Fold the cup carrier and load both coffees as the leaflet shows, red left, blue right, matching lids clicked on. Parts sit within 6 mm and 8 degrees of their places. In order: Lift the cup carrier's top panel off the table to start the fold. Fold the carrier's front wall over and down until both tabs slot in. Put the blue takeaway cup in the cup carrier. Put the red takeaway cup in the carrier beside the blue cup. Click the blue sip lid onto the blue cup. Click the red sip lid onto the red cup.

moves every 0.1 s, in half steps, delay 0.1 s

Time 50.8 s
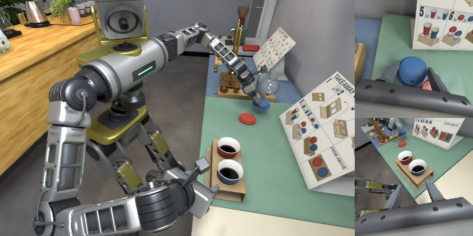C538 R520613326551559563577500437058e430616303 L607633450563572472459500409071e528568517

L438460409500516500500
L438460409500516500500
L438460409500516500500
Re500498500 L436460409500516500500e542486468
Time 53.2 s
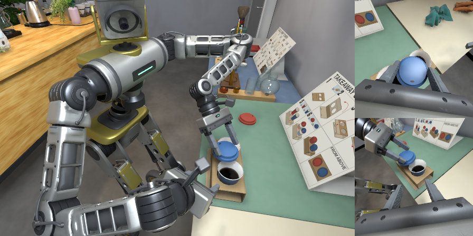C538 R520613326551559563577500437058e430616303 L542618358541572444419500441071e563562445

L503504482
L505508466
L509510455
L510510453498502500500
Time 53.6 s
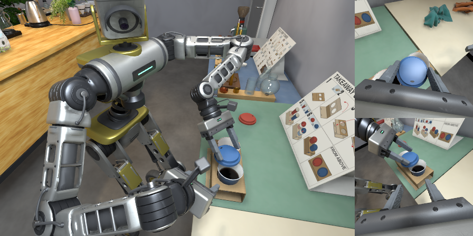C538 R520613326551559563577500437058e430616303 L543620353541572444419500441071e563563442

L509512459
L506514475
L502516486e496506485
L501518494e499504494
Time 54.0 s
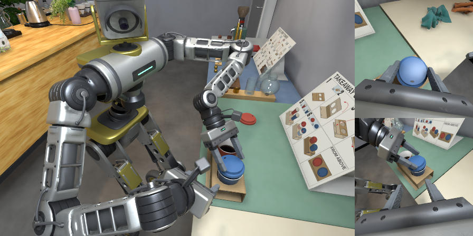C538 R520613326551559563577500437058e430616303 L545623346540572443418500442071e561566436

L500518498
L500518502
L500516502
L500522502
